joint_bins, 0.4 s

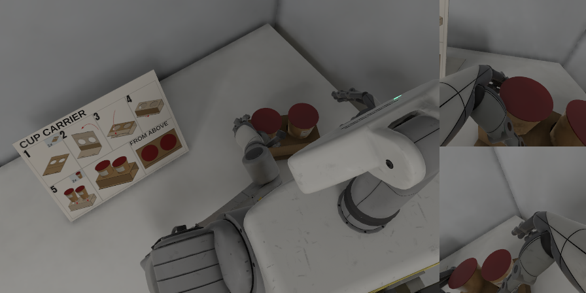R joints -29 50 -19 130 -9 -21 113, 421 -292 200, 42 73 -54, 87 -50 1, 104, tips 9 -10 133, 25 110 136, 6 112 135, -12 113 131. L joints 15 12 -68 100 -29 -66 125, 496 -102 97, 29 -63 -72, -89 -45 4, 104, tips 8 13 131, 25 -116 133, 6 -116 134, -11 -116 130. Torso joints 923. Base. Camera -51 238 1162, 45 -16 -88, -36 -93 -1

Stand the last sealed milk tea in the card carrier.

128 128 128 128 128 128 128 255 128 128 128 128 128 128 128 128 128 128 128 128 117 153 130 170 131 117 119 255 128 128 128 128 128 128 128 128 128 128 128 128 128 128 128 128
